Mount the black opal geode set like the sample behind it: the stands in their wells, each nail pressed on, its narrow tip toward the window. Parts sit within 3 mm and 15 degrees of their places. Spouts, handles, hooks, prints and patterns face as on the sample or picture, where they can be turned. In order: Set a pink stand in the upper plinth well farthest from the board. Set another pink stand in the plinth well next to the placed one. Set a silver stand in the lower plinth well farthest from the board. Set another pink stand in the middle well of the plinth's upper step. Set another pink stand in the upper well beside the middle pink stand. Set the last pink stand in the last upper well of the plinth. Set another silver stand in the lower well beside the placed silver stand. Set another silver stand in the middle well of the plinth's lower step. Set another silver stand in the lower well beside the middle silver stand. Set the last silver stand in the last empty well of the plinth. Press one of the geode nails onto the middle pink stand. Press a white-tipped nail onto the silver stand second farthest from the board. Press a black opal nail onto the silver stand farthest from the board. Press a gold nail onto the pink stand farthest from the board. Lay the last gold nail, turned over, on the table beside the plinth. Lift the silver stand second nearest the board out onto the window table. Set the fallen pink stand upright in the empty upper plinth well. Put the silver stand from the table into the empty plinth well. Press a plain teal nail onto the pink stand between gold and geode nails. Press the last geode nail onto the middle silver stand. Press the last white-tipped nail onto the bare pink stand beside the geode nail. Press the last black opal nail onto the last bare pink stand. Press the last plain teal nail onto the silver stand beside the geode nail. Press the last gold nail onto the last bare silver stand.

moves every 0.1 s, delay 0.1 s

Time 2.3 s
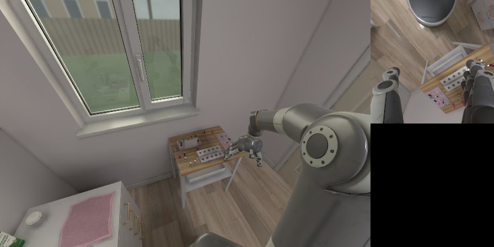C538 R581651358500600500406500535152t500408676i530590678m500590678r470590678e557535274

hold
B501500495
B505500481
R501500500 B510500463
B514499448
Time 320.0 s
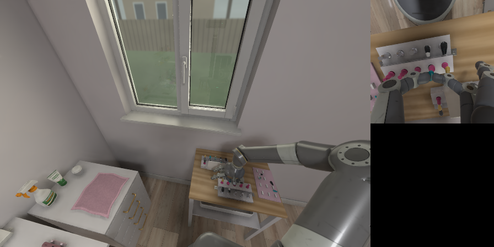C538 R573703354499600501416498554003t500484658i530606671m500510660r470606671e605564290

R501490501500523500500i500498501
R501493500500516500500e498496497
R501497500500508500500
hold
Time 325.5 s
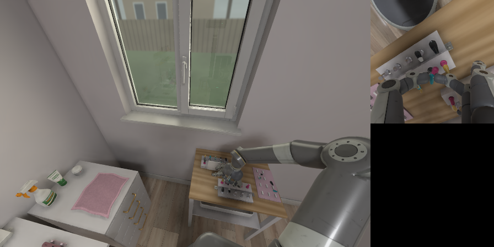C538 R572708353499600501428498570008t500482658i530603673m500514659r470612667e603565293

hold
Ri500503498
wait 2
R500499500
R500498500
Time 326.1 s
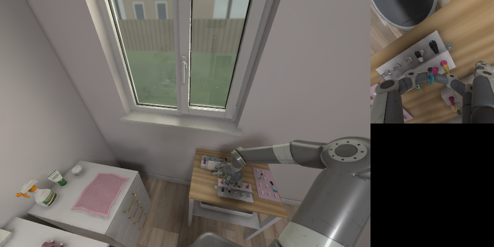C538 R572708353499600501428498570011t500480658i530608671m500515659r470614666e603565293

hold
Ri500508494m500502500r500505497
Ri500507495m500503501r500508494
Ri500513490r500508494
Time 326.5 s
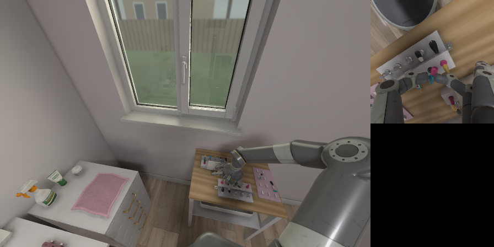C538 R572707353499600501428498570012t500480658i530610669m500516659r470619662e603565292

Rt500505500i500514488m500497501r500506495
hold
Rt500505500
Rt500500499m500498499
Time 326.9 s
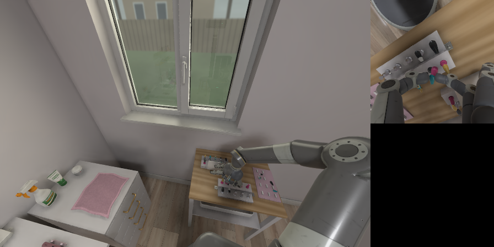C538 R572707353499600501428498570009t500483658i530619662m500515660r470624658e603565292

Rt500503498i500503497m500493496r500498502
Rt500506496i500499501m500488493r500493506
Rt500508495i500495504m500487492r500492507
Rt500509496i500494504m500488494r500492507
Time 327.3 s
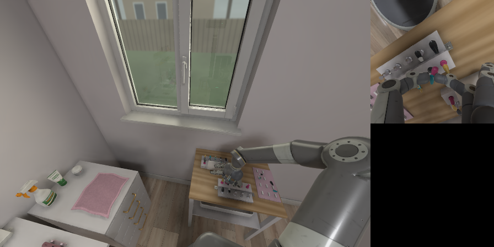C538 R572707353499600501428498570005t500484657i530617664m500512658r470619662e603565292

Rt500509496i500494505r500492506
Ri500494504r500492506
Ri500492505r500493505
Rt500509495m500486493r500494504
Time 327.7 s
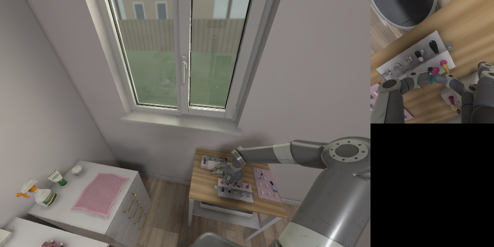C538 R572707353499600501428498570005t500484657i530608670m500513659r470611668e603565292

R500501500t500511493i500494503m500483490r500498502
R500503500t500512493i500495503m500482490r500498501
R500508500i500495502
R500513500t500512493i500495502r500499500
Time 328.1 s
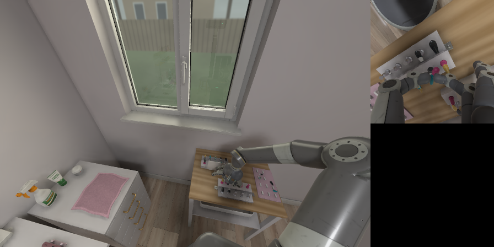C538 R572707353499600502428498570004t500485657i530602673m500512658r470607671e603566293

R500517500
R499519500t500512495i500496502
R498518500
R498515500499499501500
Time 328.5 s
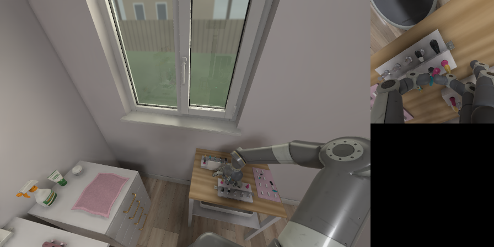C538 R573709354499600502428498570005t500484653i530597675m500512654r470601674e603566295

R498507500499498501500
R498499500499495500500
R498498500499483500500
R499499499499470500500e509506497
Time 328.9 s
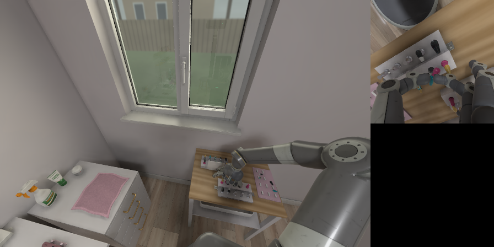C538 R572707353499600502423498564004t500485656i530595676m500512658r470601674e604566292

R500501499500467500500i500499500m500481490
R500502500500472500500
R499503499500483500500
hold
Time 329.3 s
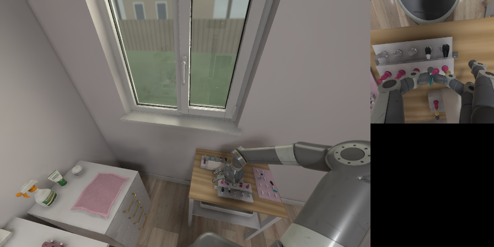C538 R572707353498600501404498527004t500485657i530594676m500512658r470601674e607568291

R500503500
hold
hold
hold
